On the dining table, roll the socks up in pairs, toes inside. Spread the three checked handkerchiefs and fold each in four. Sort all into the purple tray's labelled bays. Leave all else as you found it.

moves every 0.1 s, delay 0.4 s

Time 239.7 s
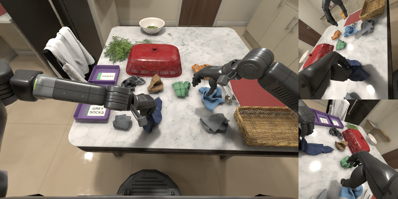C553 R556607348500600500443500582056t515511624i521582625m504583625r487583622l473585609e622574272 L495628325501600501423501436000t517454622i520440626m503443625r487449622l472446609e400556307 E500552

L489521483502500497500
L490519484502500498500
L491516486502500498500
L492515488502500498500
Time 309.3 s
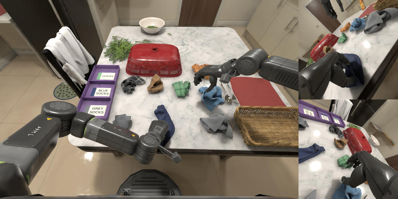C553 R561614357499600500436499577044t515518624i521576625m504577625r488577622l473579609e623551278 L513651314510597522458524412038t515480625i521426625m504426625r487426621l472424610e423594303 E500552

L498495496497502501500t500499500i500501500r500501500l500500499e499493504
L498495496493502504500t500498500i500501500m500501500r500503500l500504500e500488508
L498495495491503504500t500493498i500503499m500503499r500504500l500504500
L498496494490503504500t500498500i500504500m500504500r500502500l500502500
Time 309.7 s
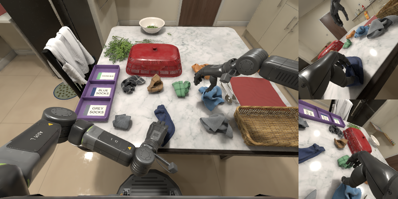C553 R561614357499600500436499577044t515518624i521576625m504577625r488577622l473579609e623551278 L513650312517592535460539417035t515478625i521427625m504427625r488428621l472425610e421598300 E500552

L497496494491503505500t500496499i500502500m500501500r500503500l500503500
L497497494490503506500t500503501i500499501r500498500l500498500
L498498495489501506500t500501500i500499500m500501500r500499500l501500500
L498500495488500506500m500501500l500499500
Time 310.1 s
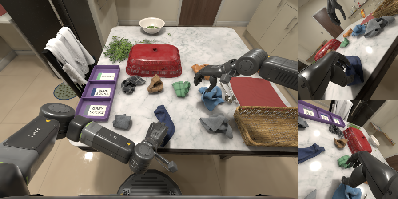C553 R561614357499600500436499577044t515518624i521576625m504577625r488577622l473579609e623551278 L512649310512596524455527415027t515473624i521430625m504430625r488432622l472430609e421593302 E500552

L497501496488500506500t500502500m500499500r500499500l500499500e506490508
L497502497488500507500t500503500i500499500r500498500l500498500
L498502498488500507500t500503500m500498500r500497500l500497500
L498502498490500505500t500503500i500499500
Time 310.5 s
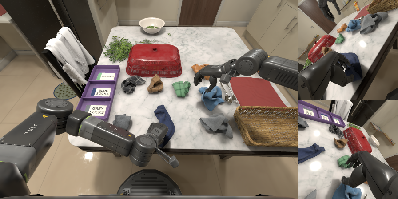C553 R561614357499600500436499577044t515518624i521576625m504577625r488577622l473579609e623551278 L511649308506599511452512413029t515474624i521430625m504430625r488431622l473429609e421591304 E500552

L498502498493500503500i500498500m500498500r500498500l500498500
L498503497495500503500m500499500
L499503498496500503500t500502500i500498500m500498500r500498500l500498500
L499504499496500503500m500499500
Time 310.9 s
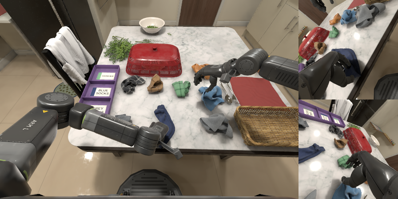C553 R561614357499600500436499577044t515518624i521576625m504577625r488577622l473579609e623551278 L510650306496600493451492413033t515477624i521429625m504429625r488429622l472427609e423587307 E500552

L500504500495500502500
hold
L499500499
hold
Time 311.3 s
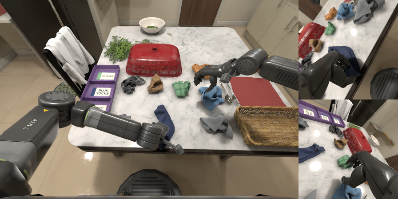C553 R561614357499600500436499577044t515518624i521576625m504577625r488577622l473579609e623551278 L510652305491599485452483414037t515479624i521427625m504427625r488426622l472424609e425586308 E500552

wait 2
L500498502493500504500t500499500r500503500l500503500
L501497504487500508500t501494500i500503500m500502500r500506500l500505500
L502496506484500510500t500499500i500501500m500501500r500503500l500503500
L502498504486500508500t501493499i500504500m500503500r500504500l500504500
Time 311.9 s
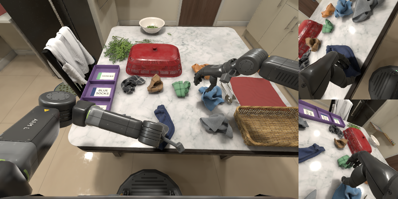C553 R561614357499600500436499577044t515518624i521576625m504577625r488577622l473579609e623551278 L510652305490598482452480414038t515480624i521427625m504427625r488426622l472424609e425586308 E500552

L501499502495500502500t500500501i500502500r500499500l501500500e506495503
L499500500505500497500t500497500i500502500m500501500r500503500l500503500
L497500498511500494500t501487497i500507499m500504499r500503500l500503500
L498501498512500493500t500498500i500501500m500501500r500502500l500502500
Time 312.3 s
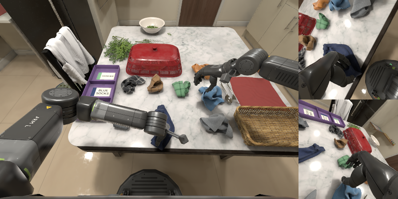C553 R561614357499600500436499577044t515518624i521576625m504577625r488577622l473579609e623551278 L510651306480592466456460420033t515477624i521428625m504428625r488430622l472428609e431583310 E500552

L498500499514500492500t500491498i500505499m500503499r500503500l500503500
L499498499516500491500t499506502i500499501m500501501r500498500l500498500
L499497499517500490500r500498500
L499497498518500490500
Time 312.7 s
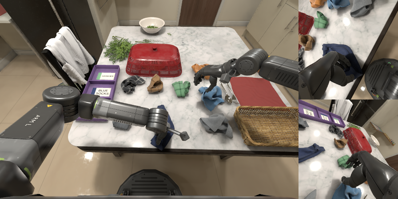C553 R561614357499600500436499577044t515518624i521576625m504577625r488577622l473579609e623551278 L510652307484595472454467417020t516468623i521434625m504431625r488433622l472432609e428584310 E500552

L499497498518500490500t500503500i500499500e492511492
L499497498517500491500
L499498499516500491500
L499499499515500492500
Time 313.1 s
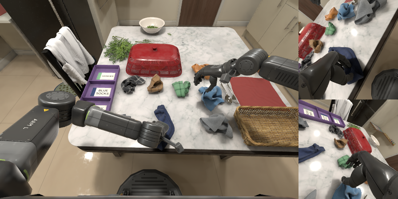C553 R561614357499600500436499577044t515518624i521576625m504577625r488577622l473579609e623551278 L510652307494599491452489413023t515471624i521433625m504433625r488433622l472431609e424586307 E500552

L499499498514500492500
L499499498514500492500
L498500498514500493500e497510491
L498500498514500493500
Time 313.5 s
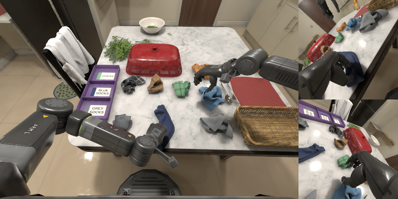C553 R561614357499600500436499577044t515518624i521576625m504577625r488577622l473579609e623551278 L511651308508599515452517414026t515474624i521433626m504433626r488432622l472430609e421591304 E500552

L499499498513500492500
L498500499512500493500
L498500499508500495500
hold
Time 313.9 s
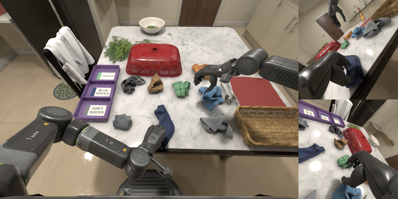C553 R561614357499600500436499577044t515518624i521576625m504577625r488577622l473579609e623551278 L511651308518592534455538419026t515474624i521433626m504433626r488432622l472430609e419597299 E500552

L500500499501500500500
hold
hold
L498500498503500498500t500498501i500503500m500502500r500503500l500503500
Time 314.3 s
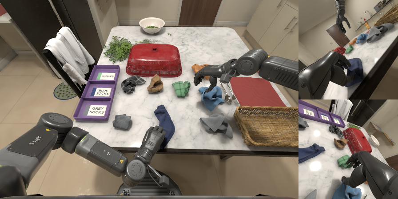C552 R561614357499600500436499577044t515518624i521576625m504577625r488577622l473579609e623551278 L511651309527584548460555427026t515474624i521433626m504433626r488432622l472430609e417601296 E500552

L497500496506500497500t500495499i500503499m500502499r500507500l500507500
L496501495507500496500t500498500i500502500m500503500r500502500l500502500
L496501495507501496500t500496500i500505500m500505500r500504500l500504500e500504496
L497502496507501496500i500504500m500505500e501504497
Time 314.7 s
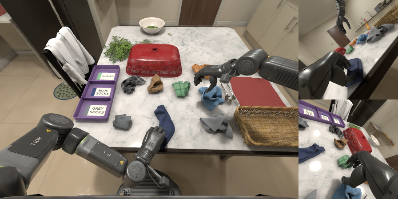C552 R561614357499600500436499577044t515518624i521576625m504577625r488577622l473579609e623551278 L511651308526583549459555427026t515474624i521433626m504433626r488432622l472430609e418601296 E500552

L498501497505500497500t500497500i500505500m500504500r500504500l500504500
L499500499497500501500t500495498i500503499m500502499r500506500l500506500
L500499501489500506500t501489496i500506498m500504498r500506500l501506500
L501499502484500509500t500502500i500499500m500501500r500501500l501501500
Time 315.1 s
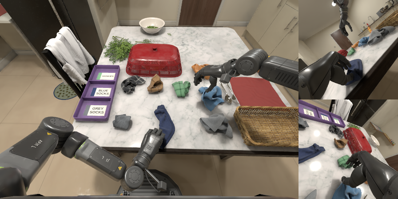C552 R561614357499600500436499577044t515518624i521576625m504577625r488577622l473579609e623551278 L510651307530577555462563433018t515469624i521436625m504436626r488436622l472434609e417603294 E500552

L501499502483500509500t500498500i500502500m500501500r500502500l500502500e502486513
L500499502482500509500t499506502i500498501m500500501r500498500l500498500
L501499502482500510500t500502501r500501500l500501500
L501500503483500510500t501492498i500504499m500503499r500503500l500502500
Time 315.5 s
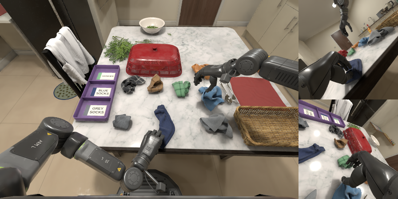C552 R561614357499600500436499577044t515518624i521576625m504577625r488577622l473579609e623551278 L510651307530579553461561431005t516462622i521442624m504441624r488443622l472441610e417603294 E500552

L501500502483500510500t500499501i500502500m500502500r500500499l500500499e508484514
L500500502483500510500t500494498i500503499m500502499r500502500l500502500
L501500503483500509500t501486494i499508497m500505498r500502500l500503500
L501501502483500509500t502479491i499511496m500506498r500503500
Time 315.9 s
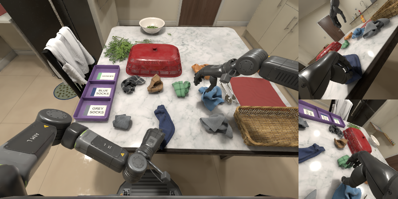C553 R561614357499600500436499577044t515518624i521576625m504577625r488577622l473579609e623551278 L510652307517593531454536419007t515464623i521442625m504442625r488443622l472441610e418597299 E500552

L501501502483500510500t502484493
L500500502484500509500t502488495i499509497r500501500e513485512
L500500502485500508500t502491496r500502500l500502500
L500501502485500508500t502495498i500507498m500502500
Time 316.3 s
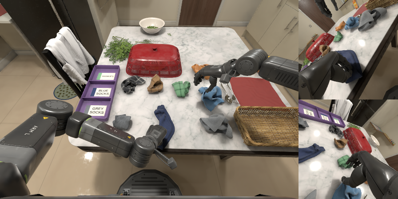C552 R561615357499600500436499577044t515518624i521576625m504577625r488577622l473579609e623551278 L510653307503600505451505413000t515455621i521446624m504446623r488446622l472445609e422590305 E500552

L500501501486500507500t501498499i500505498m500501500
L500500500491500505500t501500501i500504499m500500501r500501500
L499500499497500502500t500508503i500498501m500495501r500494500l500495500
Lm500495502
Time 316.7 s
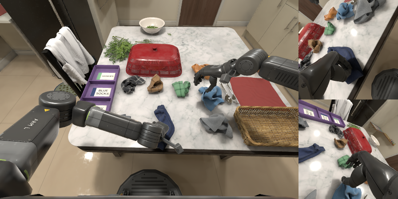C553 R561614357499600500436499577044t515518624i521576625m504577625r488577622l473579609e623551278 L510653308490598483452480415000t515453621i520445625m504448624r488449622l472447609e427584309 E500552

Li501497501m501495502l500495500
Lm501496502
Li501497501
L499499499i500497501m500496501
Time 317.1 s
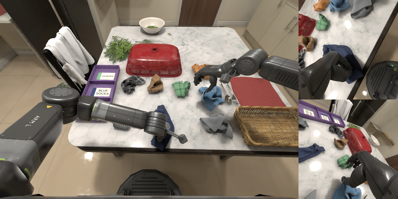C553 R561614357499600500436499577044t515518624i521576625m504577625r488577622l473579609e623551278 L510653307484595472453468418000t515457623i521446625m504447624r487448621l472447609e429583310 E500552

hold
Li500497501m499497501
hold
hold
L500500500495500503500t500502500i500496500m500497500r500498500l500498500
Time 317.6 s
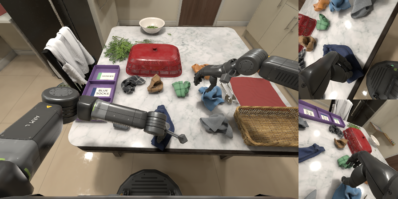C553 R561614357499600500436499577044t515518624i521576625m504577625r488577622l473579609e623551278 L510653308484595472453468418003t515462624i521444625m505443625r488443621l472442609e429583310 E500552

L500501501490500506500t500503500i500494500m500496500r500497500l500497500
L500501502487500507500m500496501
L500500501487499507500t500502500i500493501m500495501r500498500l500498500
L500500501487499507500
L500500500488500506500t500504500i500491501m500493501r500496500l500496500
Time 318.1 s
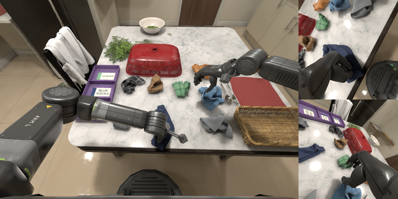C553 R561614357499600500436499577044t515518624i521576625m504577625r488577622l473579609e623551278 L511653308481593468454463419005t515463624i521443625m504442625r488442621l472441609e431583311 E500552

L499500499494500503500i500491501m500493501
L498499497501500499500t500504500i500491501m500492501r500496500l500496500
L497499495505500497500t500504500i500489501m500491501r500496500l500496500
L497499495506500497500t500504500i500489501m500491501r500496500
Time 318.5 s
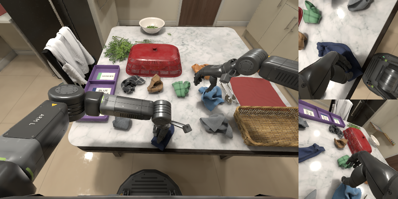C553 R561614357499600500436499577044t515518624i521576625m504577625r488577622l473579609e623551278 L510653308474584453459446426010t515466624i521440625m504440625r487440621l472438609e435582311 E500552

L496499495505500497500t500505500i500488501m500490501r500496500l500496500
L496500495505500497500i500488501m500491502r500496500l500496500
L496501493506500497500t501504500i501488501m500491502r500496500l500496500
L496501491506500497500t501505500i501488501m500491501r500496500l500495500e494499499
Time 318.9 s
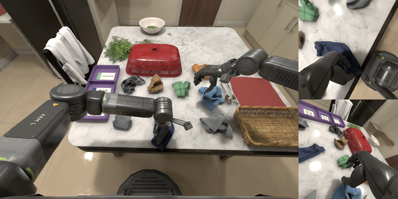C553 R561614357499600500436499577044t515518624i521576625m504577625r488577622l473579609e623551278 L510652307473584452459445427022t514471624i521434624m504433624r487435621l472433609e434582311 E500552

L495501489506500497500i501489501m500491501r500497500
L495502486506500497500t500504500i501489501m500491501r500496500l501496500
L495503485506500497500t500503500
L494503484505500497500t500503500i501492500m500495501r500497500l500497500
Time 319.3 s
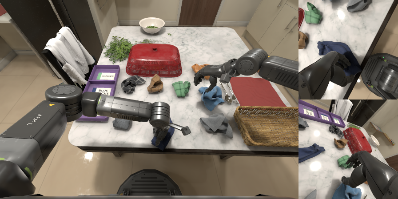C553 R561614357499600500436499577044t515518624i521576625m504577625r488577622l473579609e623551278 L509652305476588458457452424032t515475624i521428625m504428625r487430621l472428609e432582311 E500552

L494504484505500496500i500495500m500497501
L494504484507500496500t500503500m500499501r500498500l500498500
L494505485507500496500i500500501m500501500
L494505486508500496500t500499500i500498500m500499500
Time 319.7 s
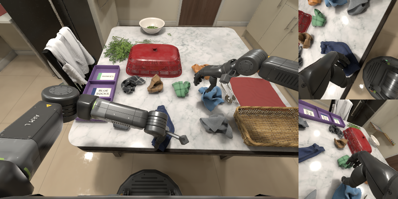C552 R561615357499600500436499577044t515518624i521576625m504577625r488577622l473579609e623551278 L508651301481593467455462419046t515480624i521419625m504419625r487425621l473423609e428583310 E500552

L494505486508500496500t500493500i500503500m500501500
L494505486507500496500t500502500i500504500m500504500r500498500l500498500
L496504491504500497500i500505500
L497503495i500504500
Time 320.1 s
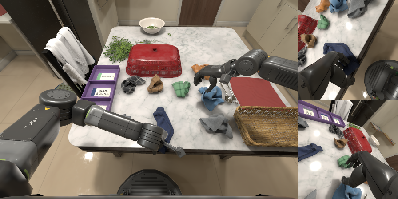C552 R561615357499600500436499577044t515518624i521576625m504577625r488577622l473579609e623551278 L507652297487596476453473416051t515483624i521416625m504418626r487423621l473421609e426585309 E500552

Li501503500e502499502
Li501503500m500501500
hold
hold
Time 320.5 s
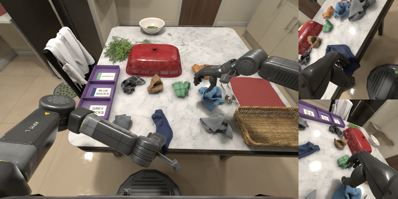C552 R561615357499600500436499577044t515518624i521576625m504577625r488577622l473579609e623551278 L506653294492599486452484414047t515483624i521419625m504421625r487422621l473420609e423589306 E500552

L498502497500500500500
L498504496505500497500
L497505495510500494500i500499500m500499501
L496506494512500493500
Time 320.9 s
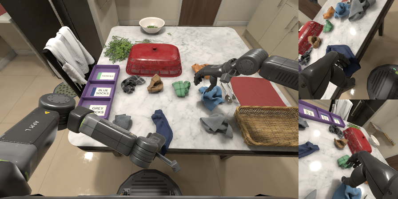C553 R561614357499600500436499577044t515518624i521576625m504577625r488577622l473579609e623551278 L506653293492599487452485414047t515485624i521423625m504423625r487421621l473419609e424588307 E500552

L496507494513500493500t500501500i500498500m500498501r500499500l500499500
L497508495514500492500m500498501
L497508496513500492500m500497501e496513489
L497508496513500492500i500498500e498512489
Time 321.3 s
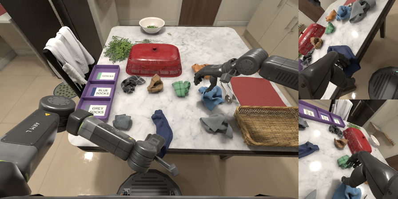C553 R561614357499600500436499577044t515518624i521576625m504577625r488577622l473579609e623551278 L505653293498600496451496413047t515485624i521423625m504423625r487421621l473419609e422591304 E500552

L498508497513499492500i500498501e498513488
L498509497514499492500e498516487
L498509498515500492500r500501500e494519482
L498509499515500492500i499500500m500499501e490521477
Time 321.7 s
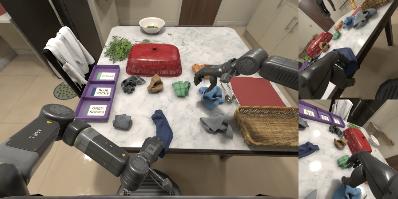C552 R561614357499600500436499577044t515518624i521576625m504577625r488577622l473579609e623551278 L505655293507599513452515414048t515485624i521422625m504422625r487420621l473418609e420595301 E500552

L499509500514500491500t500499501m500499501l500501500e489521474
L499509500514500491500t500495500i500503499m500501500r500505500l500505500e490520474
L499507500514500492500t500498500m500502500r500502500l500501500e492518476
L499505500510501494500t500496500r500504500l500503500e495511483
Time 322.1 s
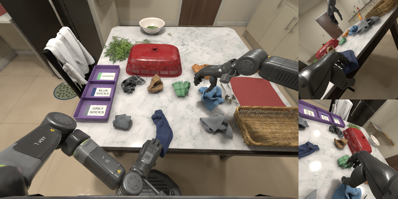C552 R561614357499600500436499577044t515518624i521576625m504577625r488577622l473579609e623551278 L505657293518592534455538419050t515485624i521420626m504420625r487420621l473418609e419602296 E500552

L500503501505501497500t501489499i500507500m500504500l500503500
L500501502502500498500t500498500i500505500m500505500
L501500502502500498500t500498500i500505500r500504500l500504500
Li500504500m500504500
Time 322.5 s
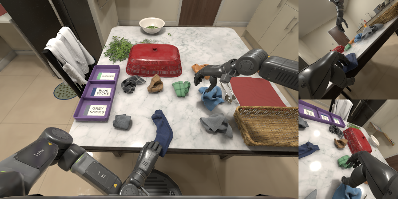C552 R561614357499600500436499577044t515518624i521576625m504577625r488577622l473579609e623551279 L506659293528580552461559430047t515482624i521421625m504420625r487424621l472421609e416610286 E500552

L500500501501500499500t500498500i500504500m500504500r500504500l500503500
L500499502498500501500i500504500m500504500
L501498502494500503500t500497500i500504500m500504501r500504500l500503500
L500497502492500504500i500504500m500504501
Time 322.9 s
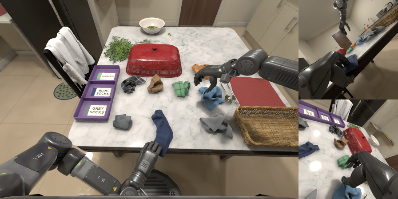C552 R561614357499600500436499577044t515518624i521576625m504577625r488577622l473579609e623551278 L506659294531576557463565434039t515478624i521424625m504423625r487426622l472425609e415611284 E500552

L500497502491500504500t500496500i500504500m500504500r500504500l500504500
L500498502491501504500i500504500m500505500
L500498502491501504500t500496500i500504500m500505500r500504500l500504500
L500497503489500506500i500504500e501492511
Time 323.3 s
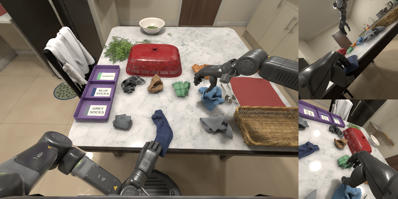C552 R561614357499600500436499577044t515518624i521576625m504577625r488577622l473579609e623551279 L507659295530577556462563432033t515476624i521428625m504427625r487430622l472428609e415611284 E500552

L501497503486500508500t500496500i500505500m500505500r500504500l500504500
L501497504484500509500i500505500m500499500
L501497504483500509500t499496500i500505500r500504500l500504500
L501498503484500508500i500505500
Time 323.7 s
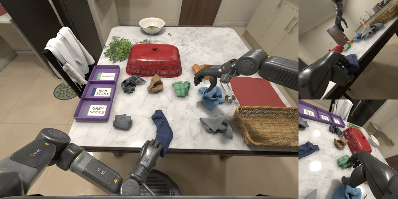C552 R561614357499600500436499577044t515518624i521576625m504577625r488577622l473579609e623551278 L507657296525586545458551425024t515471624i521432625m504431625r487435622l472433610e415607288 E500552

L501498503485500508500t500496500i500506500r500503500l500503500e507488514
L501499503485500508500t500498499i500503499r501500500l501500500
L501500503486500508500t501486495i500509497m500505499
L500501501491500505500t503475490i499515495m500508498r501500500l500500499
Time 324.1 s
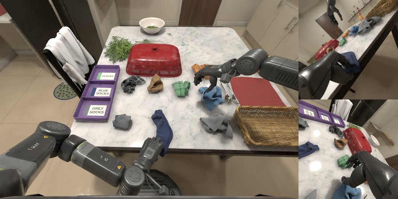C552 R561614357499600500436499577044t515518624i521576625m504577625r488577622l473579609e623551278 L507656296515595528454532417019t515468624i521436626m504432625r487439622l472437610e415604292 E500552

Lt504472487i499517494m500509497r500501500
hold
L498502499499500500500m500505498
Lr500501500l500501501
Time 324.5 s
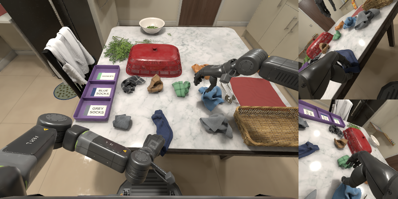C552 R561614357499600500436499577044t515518624i521576625m504577625r488577622l473579609e623551278 L508655297505599509452510413012t515463623i521439625m504432625r488440622l473438610e418600297 E500552

Lt502478489
L499501499498500501500t503477488i499517494m501505499
L500500501496500503500t503476488
L500499503494500504500r500501500l500501500
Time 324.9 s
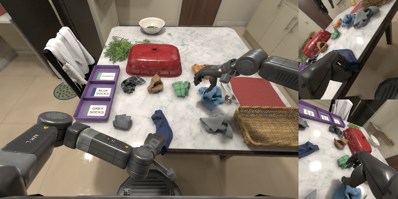C552 R561614357499600500436499577044t515518624i521576625m504577625r488577622l473579609e623551278 L508655297504600506451507413004t516457622i521440625m504437623r488441622l472439609e418599298 E500552

L501498504494500504500i499518493
L502496506491500505500t503475487m500505498e508490511
L502493508488499507500l500501500e511487514
L503490510485498508500e513486514
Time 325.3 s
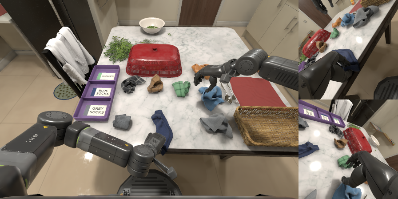C552 R561614357499600500436499577044t515518624i521576625m504577625r488577622l473579609e623551278 L508654298501600502451503413003t516458622i521440625m504438624r488442622l472440610e420598299 E500552

L504490509484497508500r500501500e515487512
L505491509484497508500
L504493509485498507500
L503495508486498506500i500519493
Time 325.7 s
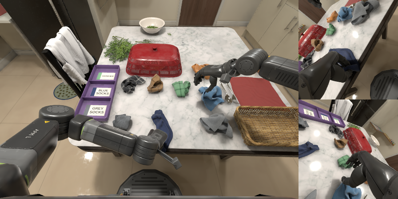C553 R561614357499600500436499577044t515518624i521576625m504577625r488577622l473579609e623551278 L509653299494599491452489413003t516458622i520440625m504439624r488443622l472441610e422595302 E500552

L503496508487498506500
L504497508488497506500
L504498508487497506500t503474487
L503499509489497506500
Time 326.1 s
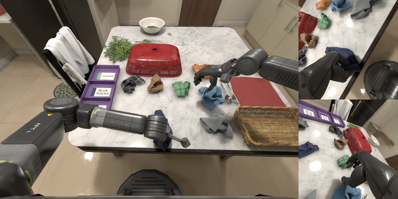C553 R561614357499600500436499577044t515518624i521576625m504577625r488577622l473579609e623551278 L510649302484594468458465417003t516458622i520440625m504439623r488444622l472442610e428590306 E500552

L503500509492497504500
L503501509494496502500m500505499l500501500
L502502509494495502500
L502503508496495502500r500501500
